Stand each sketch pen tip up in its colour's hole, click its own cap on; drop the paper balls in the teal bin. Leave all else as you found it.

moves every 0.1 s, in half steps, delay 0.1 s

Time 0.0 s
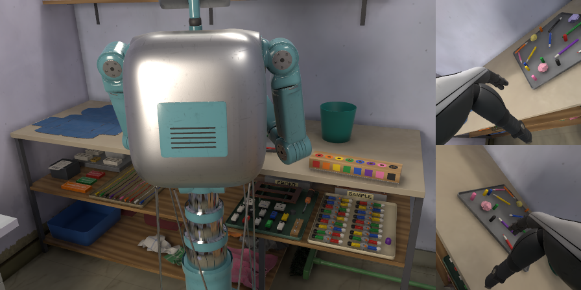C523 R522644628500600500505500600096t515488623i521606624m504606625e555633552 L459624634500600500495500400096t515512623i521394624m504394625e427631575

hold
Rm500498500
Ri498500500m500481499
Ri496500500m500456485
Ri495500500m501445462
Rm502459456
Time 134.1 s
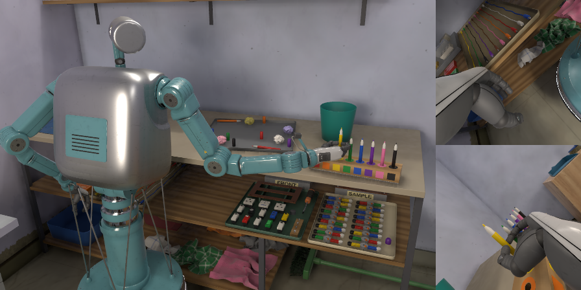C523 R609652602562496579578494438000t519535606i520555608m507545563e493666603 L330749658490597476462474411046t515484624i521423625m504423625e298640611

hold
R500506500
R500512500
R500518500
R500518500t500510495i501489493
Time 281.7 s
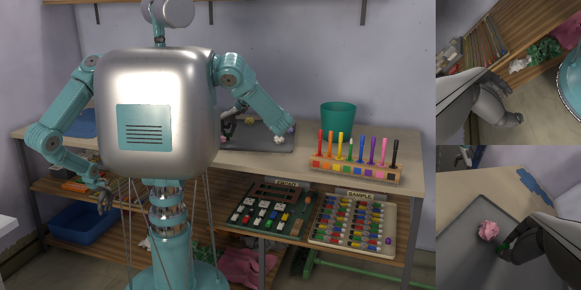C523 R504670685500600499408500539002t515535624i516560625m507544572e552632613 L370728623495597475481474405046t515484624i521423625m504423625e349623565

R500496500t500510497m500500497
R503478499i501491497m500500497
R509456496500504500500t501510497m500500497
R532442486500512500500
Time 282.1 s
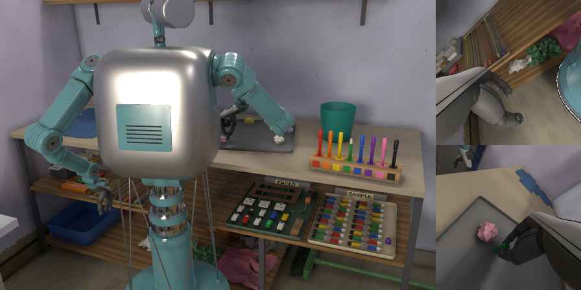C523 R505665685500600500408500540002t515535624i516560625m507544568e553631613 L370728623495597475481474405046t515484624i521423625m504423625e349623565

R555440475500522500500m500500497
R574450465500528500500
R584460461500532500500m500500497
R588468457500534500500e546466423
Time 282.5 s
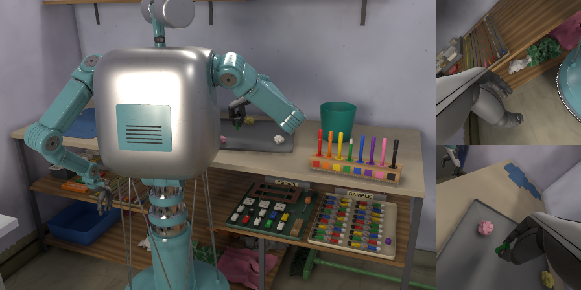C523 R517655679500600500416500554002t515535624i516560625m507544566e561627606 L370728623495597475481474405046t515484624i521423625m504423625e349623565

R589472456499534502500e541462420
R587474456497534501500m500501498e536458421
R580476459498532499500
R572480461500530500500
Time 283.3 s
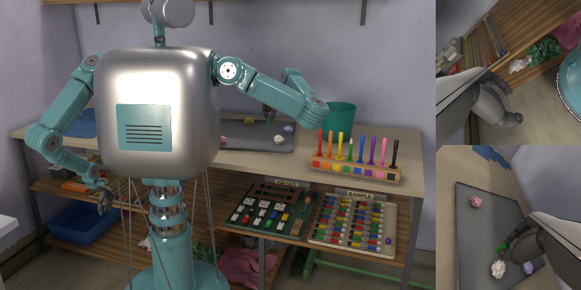C523 R550645661499600500450500586002t515535624i516560625m507545563e573612574 L370728623495597475481474405046t515484624i521423625m504423625e349623565

R569482455500532500500
R571480452500534500500
R573480448498536499500
R572480445498536499500
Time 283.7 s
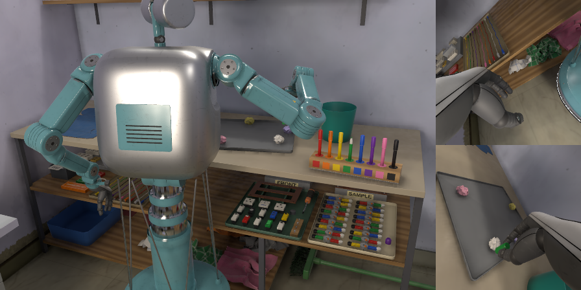C523 R565641651498600500472499596002t515535624i516560625m507545563e567615563 L370728623495597475481474405046t515484624i521423625m504423625e349623565

R570480442498536499500
R568480441498536499500
R567480438498536499500
R567480435498536499500
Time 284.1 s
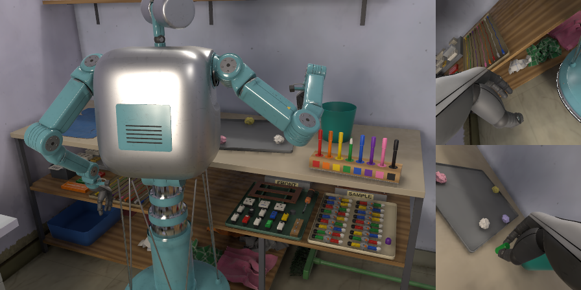C523 R580636638499600500499500600002t515535624i516560625m507545563e561618555 L370728623495597475481474405046t515484624i521423625m504423625e349623565

R565480434498536499500
R564480431500536500500
R566480428500536500500
R566480425498536499500
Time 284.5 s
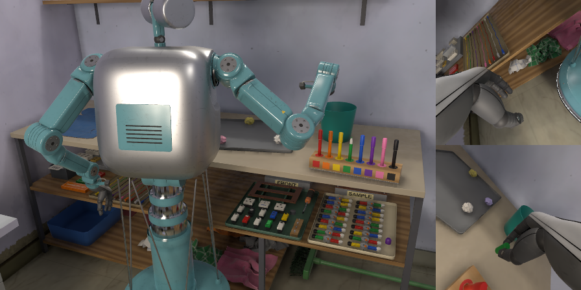C523 R594632624498600501526500597002t515535624i516560625m507545563e557619550 L370728623495597475481474405046t515484624i521423625m504423625e349623565

R564480424498534499500
R562484420497532501500
R560488424500530500500
R553496434498526499500
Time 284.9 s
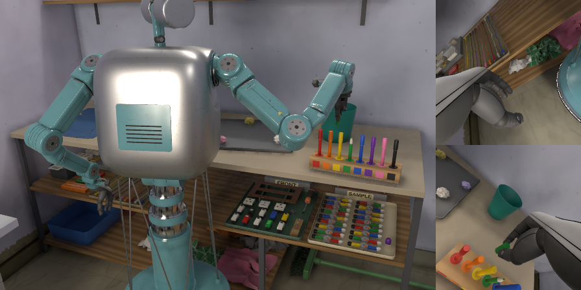C523 R608628607498600500549501587002t515535624i516560625m507545563e554618546 L370728623495597475481474405046t515484624i521423625m504423625e349623565

R545508445498522499500
R528520465498514499500
R513530482500508500500
R504522493500504500500
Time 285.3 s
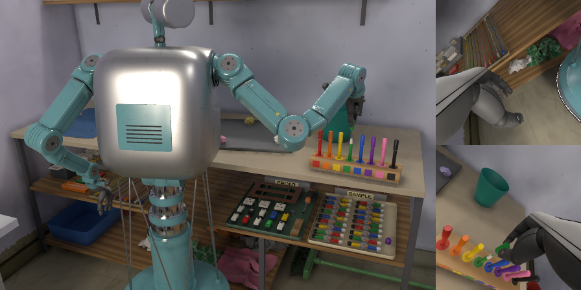C523 R616630597498600500561501580002t515535624i516560625m507545563e553618544 L370728623495597475481474405046t515484624i521423625m504423625e349623565

hold
hold
R499506502497500501500
R499512502
R499516502t502510497
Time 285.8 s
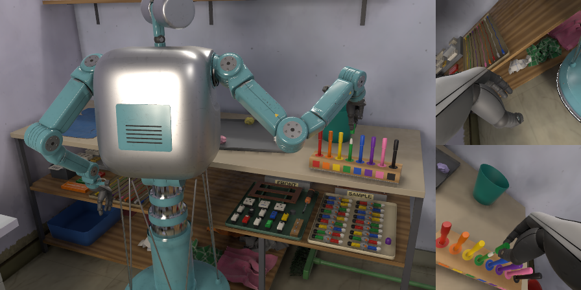C523 R616633596498600500562501579002t515535624i516560625m507545563e552619544 L370728623495597475481474405046t515484624i521423625m504423625e349623565

R498518499
R500520500
R500522500t501507498i501493498
R500522500t500503499i500498499
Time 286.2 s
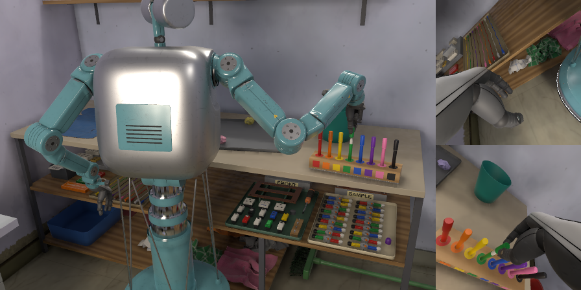C523 R616637596498600499562502579002t516535624i516560625m507545563e550621544 L370728623495597475481474405046t515484624i521423625m504423625e349623565

R500520500t500499500i500501500
R500516500t500499500i500501500
R500512500t500498500i500502500
Rt500498500i500502500
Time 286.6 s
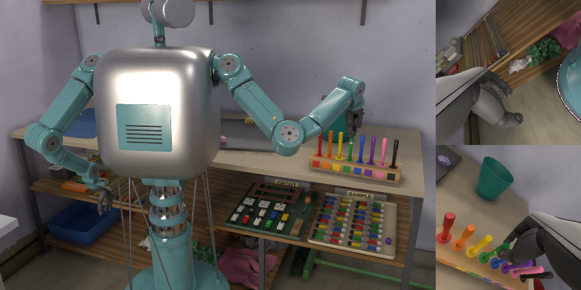C523 R616641596498600499562502579005t516534624i516562625m507545563e549622544 L370728623495597475481474405046t515484624i521423625m504423625e349623565

Rt500496500i500504500
Rt500495500i500502500m500499503
Rm500499506
hold
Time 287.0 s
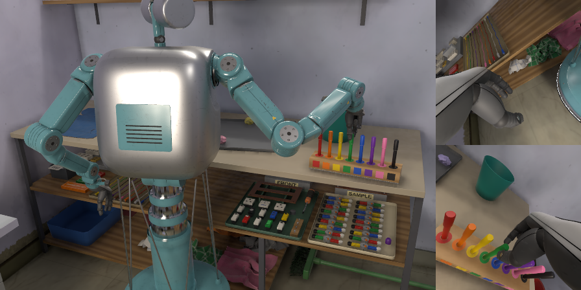C523 R616642596498600499562502579010t516529624i516565625m507544564e548623544 L370728623495597475481474405046t515484624i521423625m504423625e349623565

Ri500501500m499500505
R500496500
R500480500
R500464500t499500500i499500500m500500502
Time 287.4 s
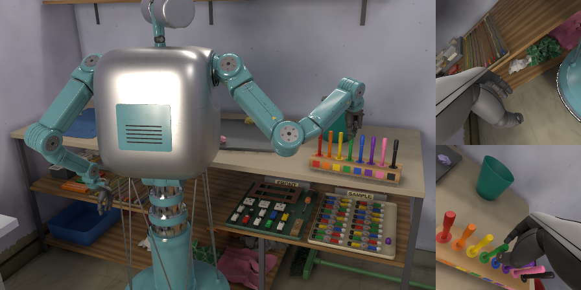C523 R616641596498600499562502579012t516528624i516566625m506544570e548623544 L370728623495597475481474405046t515484624i521423625m504423625e349623565

R500460500m500500502
R500466500m500500502
R500480500m500500502
Rm500500502
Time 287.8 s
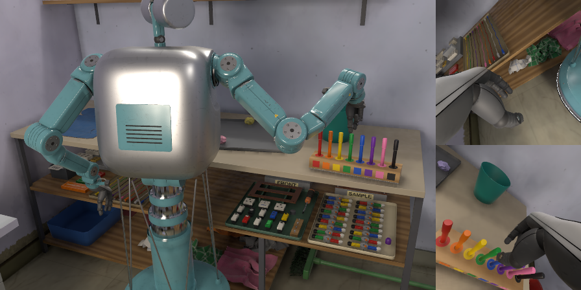C523 R616633596498600499562502579012t515528624i515566625m506543572e552619544 L370728623495597475481474405046t515484624i521423625m504423625e349623565

Rm500500502
R500500500
Rt501500500
Rt515506500i500508501m500500505
Rt539523492i500535498m498510531
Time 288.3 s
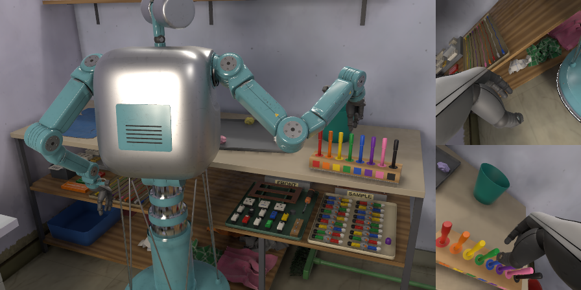C523 R616633596498600499562502579012t516528624i515567625m506543574e552619544 L370728623495597475481474405046t515484624i521423625m504423625e349623565

Rt549542477i503560485m497553551
Rt536555462i510562474m496597530
Rt504557456i509540477m500598496
Ri508518485m502560476
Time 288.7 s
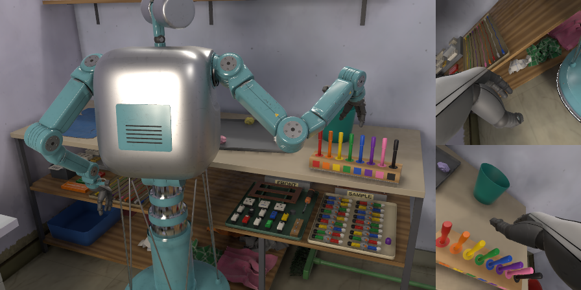C523 R616633596498600499562502579032t571575596i521631609m502614626e552619544 L370728623495597475481474405046t515484624i521423625m504423625e349623565

Rt489515489i504504497m502512492
Rt496499502i499489510m501493505
Rt497485511i492460525m499457519
Rt488472513i491430525m500414501
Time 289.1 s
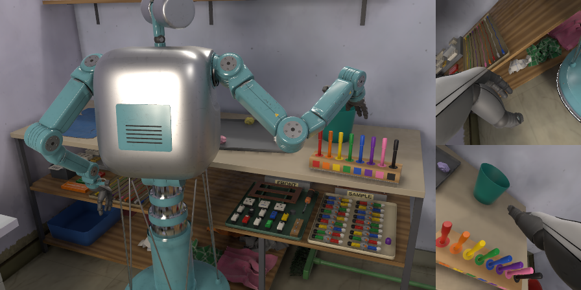C523 R616633596498600499562502579023t559600578i524634607m504642612e552619544 L370728623495597475481474405046t515484624i521423625m504423625e349623565

Rt476460507i495424512m502410465
Rt469459495i499449501m503442454
Rt477470493i501477497
Rt485483494i500494499
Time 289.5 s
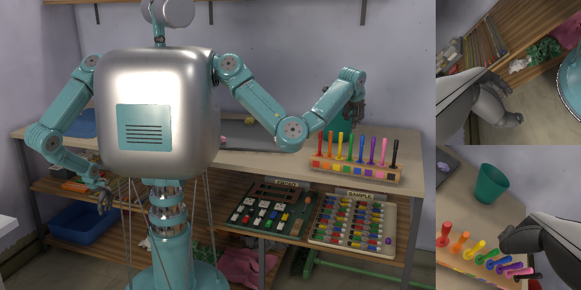C523 R616633596498600499562502579000t532557585i517555626m506545584e552619544 L370728623495597475481474405046t515484624i521423625m504423625e349623565

Rt493492499i500497499m500499494
R497500501t497496498i500495499m500500495
R480496509505496499500m500500496
R461490519512490496500i500497499
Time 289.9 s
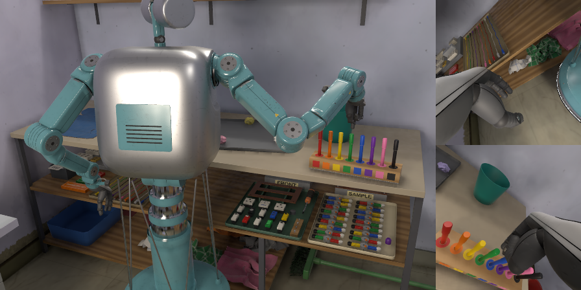C523 R616633596498600500561501579000t522545581i517550625m506544575e552619544 L370728623495597475481474405046t515484624i521423625m504423625e349623565

R446488524519486492500i500499500
R440488527524482491500
R438488530526480492500
R439488529526480492500
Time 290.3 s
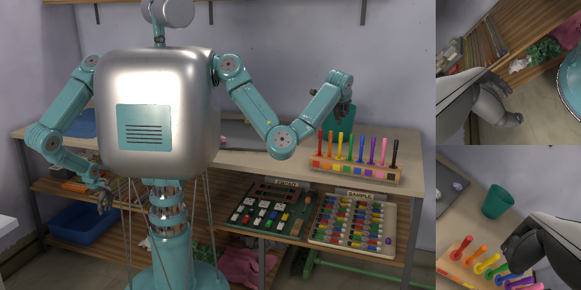C523 R604630602503599515552486584000t521544580i517548625m506544575e544626543 L370728623495597475481474405046t515484624i521423625m504423625e349623565

R442494526525482494500
R449504523521484496500
R467520515514488499500
R484530507510492499500
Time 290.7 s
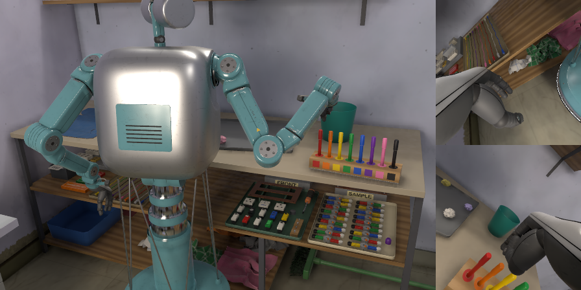C523 R592630609505595531540470587000t521544580i517548625m506544575e534633545 L370728623495597475481474405046t515484624i521423625m504423625e349623565

R496524502
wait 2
R500500500
R500502500
R498512499
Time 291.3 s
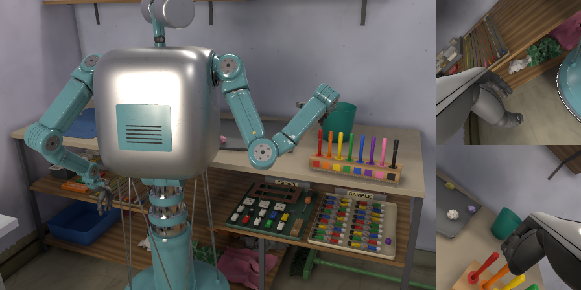C523 R591633609504594534538467587000t521544580i517548625m506544575e530636547 L370728623495597475481474405046t515484624i521423625m504423625e349623565

R498522499
R501526498
R501526498
R498528499
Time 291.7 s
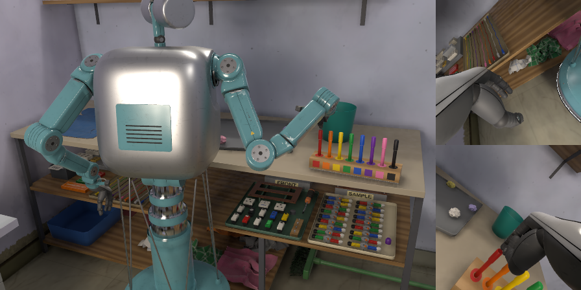C523 R591638609504594534538467587000t521544580i517548625m506544575e527638547 L370728623495597475481474405046t515484624i521423625m504423625e349623565

R497532498
R499538497497500501500i501496499
R499542497i501495498
R499542497
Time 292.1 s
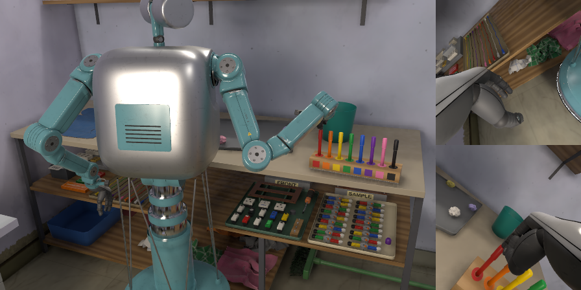C523 R591639609506593536537464586000t521544580i516554626m506544575e525638548 L370728623496597475481474405046t515484624i521423625m504423625e349623565

R501542498i501491498
Ri502490497
Ri502489497
Ri502489497
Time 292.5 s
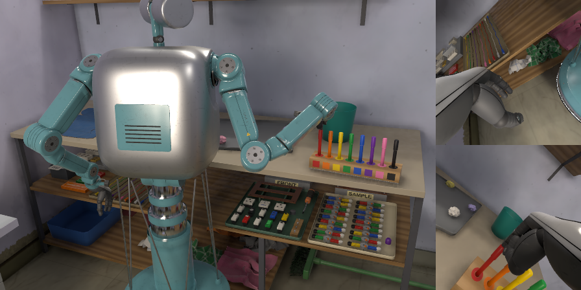C523 R591639609507593537537463585000t521544580i516556627m506544575e524639548 L370728623496597475481474405046t515484624i521423625m504423625e349623565

Ri501489496
R504528498i502488496
R503514499i502488496
R503500502i502489496
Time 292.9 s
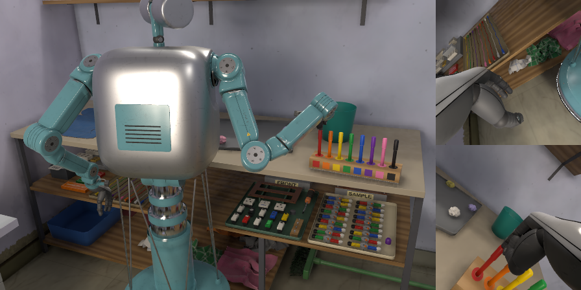C523 R591639609507593536537464586000t521544580i517551625m506544575e525638548 L370728623496597475481474405046t515484624i521423625m504423625e349623565

R503484499i502489495
R512476496i501494497
R523476488i500499500
R532486482i499505502
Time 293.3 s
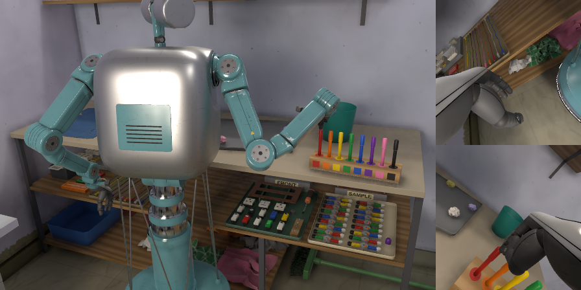C523 R592636609505594534537467587000t521544580i519539621m506544575e528637546 L370728623495597475481474405046t515484624i521423625m504423625e349623565

R536496479i499505502
R528506484i499502501
R516516493i499505502
R505520499
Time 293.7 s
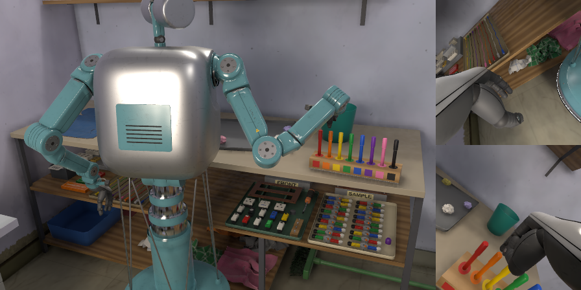C523 R599635605505594534538467587000t521543580i518544623m506544575e533634546 L370728623495597475481474405046t515484624i521423625m504423625e349623565

R501522498i500502501
R499524497
R498526499
R498532499
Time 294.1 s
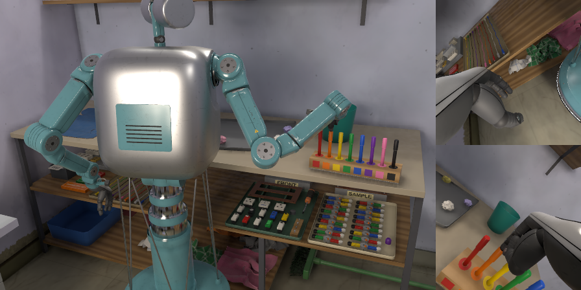C523 R600638604505594534537466586000t521544580i517549625m506544575e532635546 L370728623495597475481474405046t515484624i521423625m504423625e349623565

R499536497i500496499e488512509
R499536497i500495498
hold
Ri501493498
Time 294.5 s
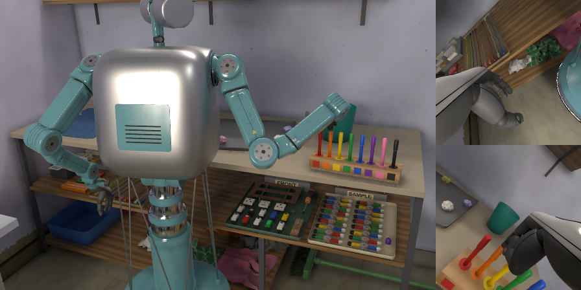C523 R599639604507593536537464586000t521544580i516554626m506544575e531636547 L370728623496597475481474405046t515484624i521423625m504423625e349623565

Ri501494498
Ri501493498
hold
Ri501493498
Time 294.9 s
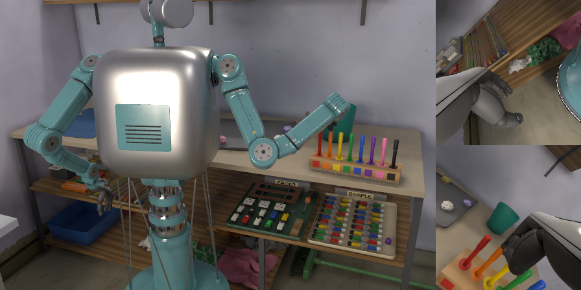C523 R599639605507593536537464586000t521544580i517551625m506544575e531636547 L370728623496597475481474405046t515484624i521423625m504423625e349623565

Ri501491497
Ri502490497
R501526498i502489496
R501514498i502488496
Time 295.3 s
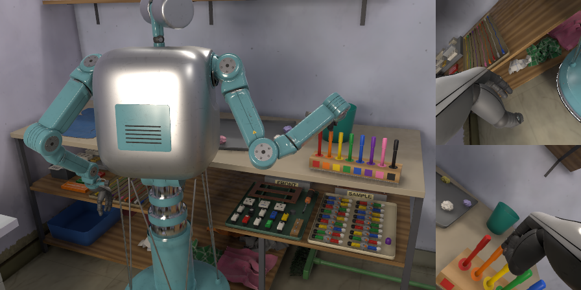C523 R599639605507593536537464586000t521544580i517552626m506544575e531636547 L370728623496597475481474405046t515484624i521423625m504423625e349623565

R502502501i502487495
R502488501
R509480496
R521476489i500499500
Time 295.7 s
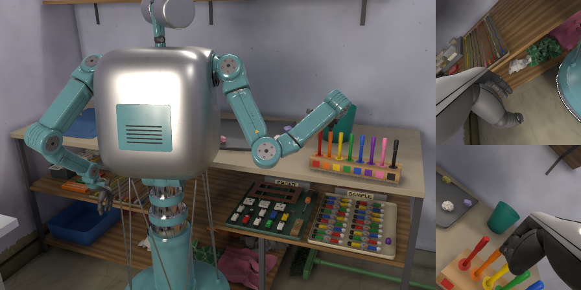C523 R600637604505594534538467586000t521544580i519540621m506544575e532635547 L370728623495597475481474405046t515484624i521423625m504423625e349623565

R532486482i499504502
R537496480
R530506485i499504502
R517514491i499503501
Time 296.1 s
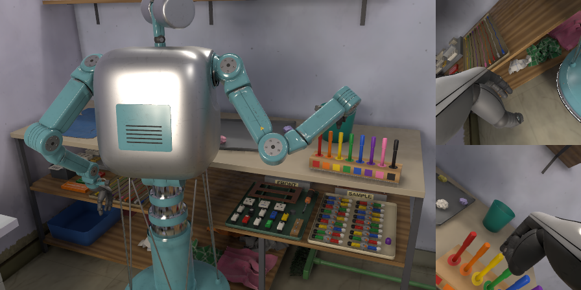C523 R607634601505594534537467587000t521544580i518544623m506544575e538632546 L370728623495597475481474405046t515484624i521423625m504423625e349623565

R507520497
R501522498
R498524499i500502501
R498526499
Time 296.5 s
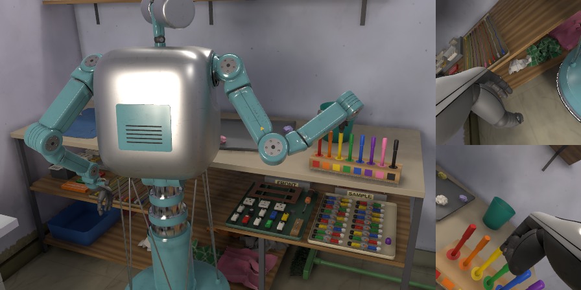C523 R608638600505594534537466586000t521544580i517546624m506544575e538632546 L370728623495597475481474405046t515484624i521423625m504423625e349623565

R499532497
R499536497
R499536497
Ri500495498
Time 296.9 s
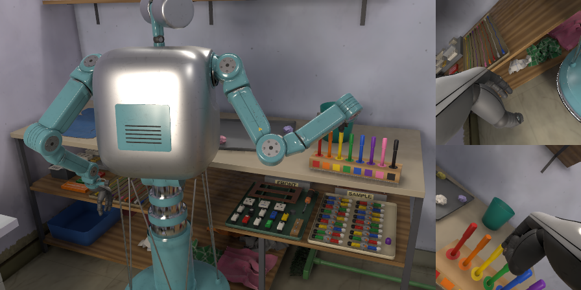C523 R608639600507593536537464586000t521544580i517554626m506544575e537633547 L370728623496597475481474405046t515484624i521423625m504423625e349623565

Ri500494498
Ri501493498
Ri501490497
hold
Ri502489497
Ri502489497
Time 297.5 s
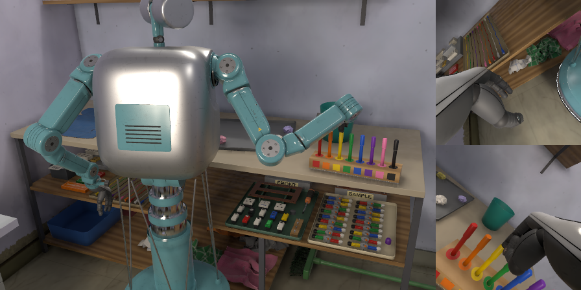C523 R608639600507593536537464586000t521544580i516555627m506544575e536633547 L370728623496597475481474405046t515484624i521423625m504423625e349623565

Ri502488496
Ri502487496
Ri502486495
R499532497
R500522500i503485494
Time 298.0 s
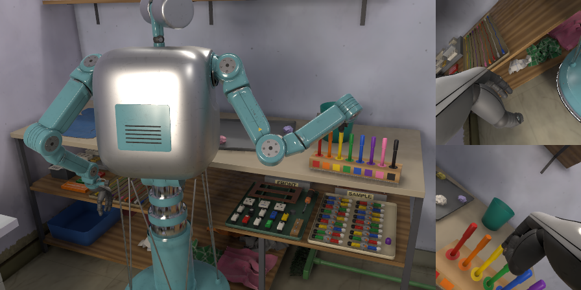C523 R608639600507593536537464586000t521544580i516553626m506544575e537633547 L370728623496597475481474405046t515484624i521423625m504423625e349623565

R502510501i503485494
R502498501i502486494
R504486498i501488495
R514478492
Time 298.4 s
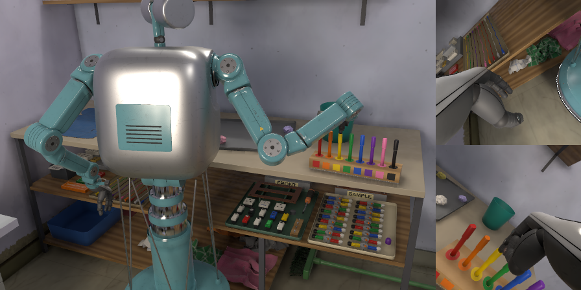C523 R608638600505594534538467586000t521544580i520538621m506544575e538632546 L370728623495597475481474405046t515484624i521423625m504423625e349623565

R525478485i498505502
R534490483i499502501
R534502483i498506502
R524510487i499505502
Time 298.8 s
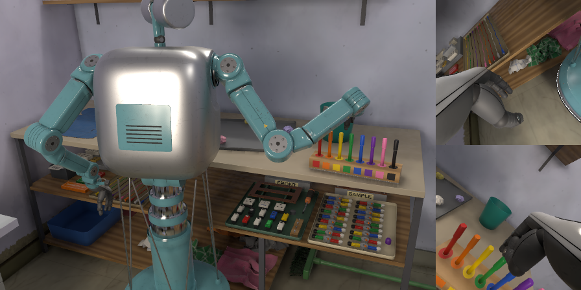C523 R613634597505594534537467587000t521543581i518542623m506544575e543629546 L370728623495597475481474405046t515484624i521423625m504423625e349623565

R513516494
R504520498i500502501
R501522498i500501500
R498524499i500501500
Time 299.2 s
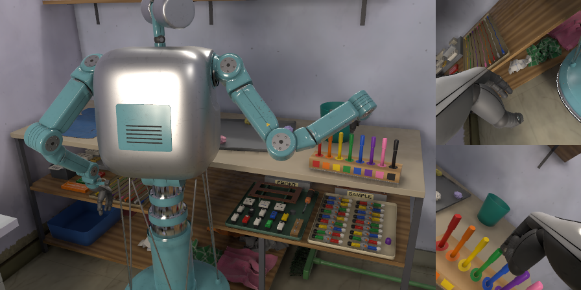C523 R616637596505594534537467587000t521544580i518547624m506544575e544628546 L370728623495597475481474405046t515484624i521423625m504423625e349623565

R498528499
R499534497
R499538497i500495498
R499538497i501494498
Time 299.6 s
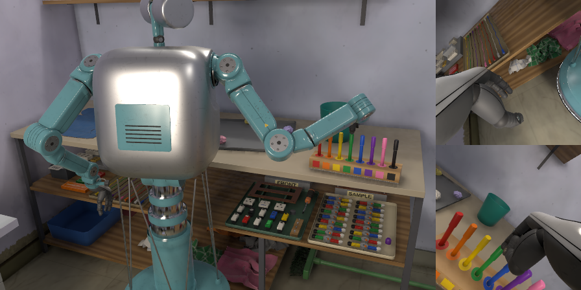C523 R616638595506593536537465586000t521544580i517552626m506544575e543629547 L370728623496597475481474405046t515484624i521423625m504423625e349623565

Ri501492498
Ri501494498
hold
R501534498i501492497
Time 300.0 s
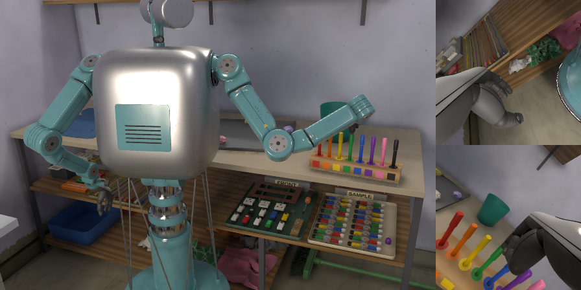C523 R616639595507593536537464586000t521544580i517552626m506544575e543630547 L370728623496597475481474405046t515484624i521423625m504423625e349623565

R503524499
R503512499
R502498501i501492497
R504484500i500497499
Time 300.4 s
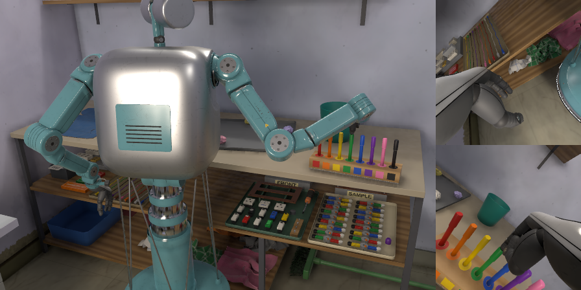C523 R616638595505594535537466586000t521544580i517547624m506544575e543629547 L370728623495597475481474405046t515484624i521423625m504423625e349623565

R516478493i500498499
R527480486i500502501
R534490483i499503501
R534500483
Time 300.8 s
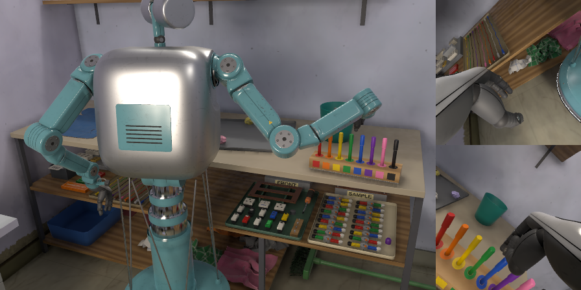C523 R620634593505594534537467587000t521544580i518546624m506544575e547626546 L370728623495597475481474405046t515484624i521423625m504423625e349623565

R524510487i500501500
R512516491i500501500
R505520496
R501522498
